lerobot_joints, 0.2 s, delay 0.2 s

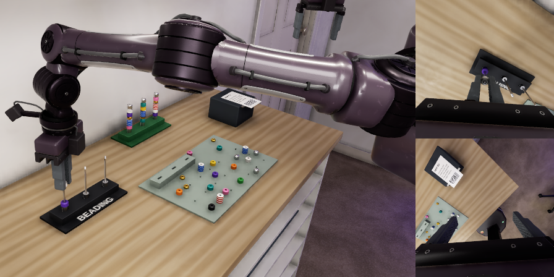R joints 139 23 -136 78 -80 47 155, 555 -229 1209, 0 0 -100, -43 -91 0, 110. L joints 103 55 -125 51 -75 21 127, 528 550 978, 0 0 -100, 65 -76 0, 15. Torso joints 789. Base. Camera -205 831 1509, 65 -59 -47, -62 -77 11
{"right_j1.pos": 138.5, "right_j2.pos": 23.4, "right_j3.pos": -136.2, "right_j4.pos": 77.7, "right_j5.pos": -79.7, "right_j6.pos": 46.8, "right_j7.pos": 155.4, "right_grip.pos": 100, "left_j1.pos": 103.3, "left_j2.pos": 55.1, "left_j3.pos": -125.2, "left_j4.pos": 51.5, "left_j5.pos": -75.3, "left_j6.pos": 21.0, "left_j7.pos": 127.2, "left_grip.pos": 13, "t1.pos": 789.2, "forward.pos": 0.0, "left.pos": 0.0, "turn_left.pos": 0.0}

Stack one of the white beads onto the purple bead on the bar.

{"right_j1.pos": 138.5, "right_j2.pos": 23.5, "right_j3.pos": -136.1, "right_j4.pos": 77.8, "right_j5.pos": -79.7, "right_j6.pos": 46.7, "right_j7.pos": 155.5, "right_grip.pos": 100, "left_j1.pos": 97.9, "left_j2.pos": 54.6, "left_j3.pos": -124.3, "left_j4.pos": 50.5, "left_j5.pos": -70.6, "left_j6.pos": 21.0, "left_j7.pos": 128.6, "left_grip.pos": 0, "t1.pos": 789.6, "forward.pos": 0.0, "left.pos": -0.1, "turn_left.pos": 0.0}
